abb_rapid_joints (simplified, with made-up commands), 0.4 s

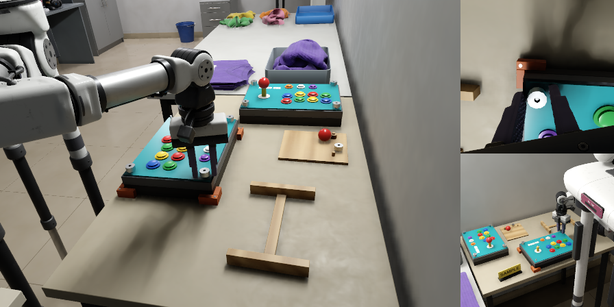R joints 59 93 -95 132 -91 85 138, 596 40 69, 0 -1 -100, -91 -41 0, 29. Torso joints 611. Base. Camera 881 -501 480, -32 79 -52, 94 34 -7
MoveAbsJ [58.9,93.4,-94.9,131.8,-91.1,84.7,138.4], v10, fine, tool0;
g_MoveTo 29.4;
Set_torso [611.1];
Set_base [0.0,0.0,0.0];

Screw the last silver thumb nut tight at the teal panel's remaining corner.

MoveAbsJ [58.7,94.7,-92.1,131.6,-88.1,85.8,137.0], v50, fine, tool0;
g_MoveTo 34.3;
Set_base [-0.1,0.0,0.0];
